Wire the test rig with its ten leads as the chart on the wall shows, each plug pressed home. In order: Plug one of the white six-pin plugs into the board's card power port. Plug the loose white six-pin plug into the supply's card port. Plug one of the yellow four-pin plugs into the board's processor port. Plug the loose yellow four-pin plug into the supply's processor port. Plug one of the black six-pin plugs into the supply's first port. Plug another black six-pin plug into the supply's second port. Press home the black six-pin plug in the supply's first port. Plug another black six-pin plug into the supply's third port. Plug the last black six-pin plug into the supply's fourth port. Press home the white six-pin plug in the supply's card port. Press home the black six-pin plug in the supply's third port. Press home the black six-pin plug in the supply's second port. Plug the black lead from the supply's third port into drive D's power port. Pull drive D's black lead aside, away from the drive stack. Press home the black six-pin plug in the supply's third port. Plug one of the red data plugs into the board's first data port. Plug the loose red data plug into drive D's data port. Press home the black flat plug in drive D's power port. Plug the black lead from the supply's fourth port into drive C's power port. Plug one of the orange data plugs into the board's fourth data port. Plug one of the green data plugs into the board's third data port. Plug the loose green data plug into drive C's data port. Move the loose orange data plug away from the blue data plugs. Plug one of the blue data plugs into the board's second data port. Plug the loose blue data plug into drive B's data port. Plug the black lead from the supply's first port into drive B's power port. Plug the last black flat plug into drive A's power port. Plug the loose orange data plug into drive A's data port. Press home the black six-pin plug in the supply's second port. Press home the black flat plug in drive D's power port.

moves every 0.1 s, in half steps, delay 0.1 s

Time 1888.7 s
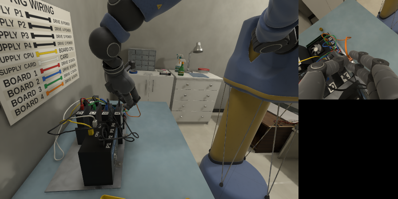C524 R478559379512584553582522447000t500491676i515511678m485504675e574425343

R507492504487528504500
R508490509484534504500
R510490507484536504500
R510492504486536505500
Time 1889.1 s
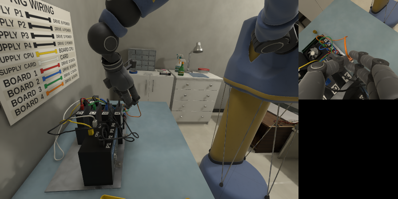C524 R479558379518588544571519433000t500491676i515511678m485504675e567418353

R508494506486534508500
R507494504487534510500
R507496504487534510500
R503498506487534510500
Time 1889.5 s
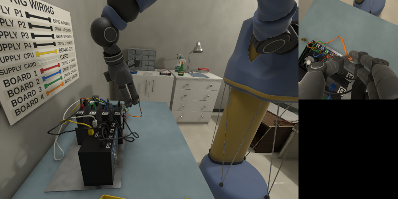C524 R480558379523593529550515415000t500491676i515511678m485504675e561407369

R501498504489534511500
R503500506489534511500t500510496
R501502504490534513500
R501502504493534513500
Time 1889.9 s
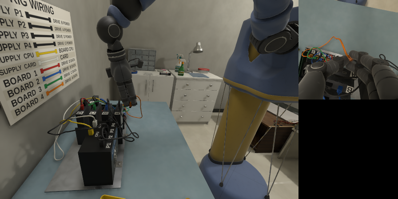C524 R481558380521597515525510404000t500491676i515511678m485504675e557400382

R501502504493534513500
R501502504491534514500
R501502504493534515500
R501502504496532516500e503498500
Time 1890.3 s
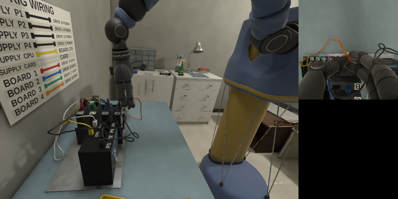C524 R480560380514599505499505400000t500491676i515511678m485504675e556396391

R500502503497532514500e506504486
R497504503497532514500
R494506503498526513500
R490506501498514507500
